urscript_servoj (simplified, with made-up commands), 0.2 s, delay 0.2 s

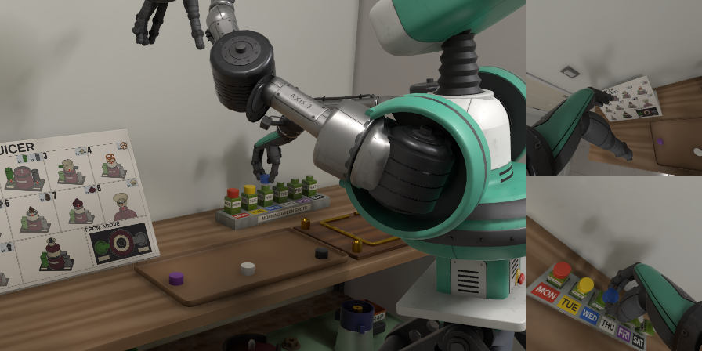R joints 88 60 -92 64 71 -47 32, 641 -493 106, 0 0 -100, 94 -34 0, 21, tips 15 28 124, 24 64 125, 6 63 125, -10 43 56, -22 42 51. L joints 113 -1 -52 52 50 -104 41, 596 -13 493, 0 0 -100, -100 0 0, 96, tips 15 12 123, 21 -106 124, 4 -106 125, -13 -107 122, -28 -104 102. Torso joints 246. Base. Camera -231 1146 637, 46 -85 -27, -87 -48 4
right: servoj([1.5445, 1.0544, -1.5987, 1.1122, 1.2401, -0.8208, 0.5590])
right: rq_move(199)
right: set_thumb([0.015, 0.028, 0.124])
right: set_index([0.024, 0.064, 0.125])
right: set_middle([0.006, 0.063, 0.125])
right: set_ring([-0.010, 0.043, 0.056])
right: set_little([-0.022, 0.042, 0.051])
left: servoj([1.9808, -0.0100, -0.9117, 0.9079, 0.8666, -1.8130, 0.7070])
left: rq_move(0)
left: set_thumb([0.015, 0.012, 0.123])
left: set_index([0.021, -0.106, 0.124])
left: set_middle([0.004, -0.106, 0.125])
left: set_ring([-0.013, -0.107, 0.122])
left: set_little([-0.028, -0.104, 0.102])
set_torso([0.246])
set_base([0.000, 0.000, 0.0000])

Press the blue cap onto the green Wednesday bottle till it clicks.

right: servoj([1.5115, 1.0377, -1.5999, 1.0890, 1.2341, -0.7869, 0.5662])
right: rq_move(240)
right: set_thumb([0.019, 0.062, 0.110])
right: set_index([0.021, 0.045, 0.118])
right: set_middle([0.005, 0.048, 0.118])
right: set_ring([-0.010, 0.042, 0.056])
right: set_little([-0.021, 0.041, 0.052])
left: servoj([1.9806, -0.0096, -0.9116, 0.9089, 0.8667, -1.8135, 0.7073])
set_base([0.000, 0.000, 0.0001])
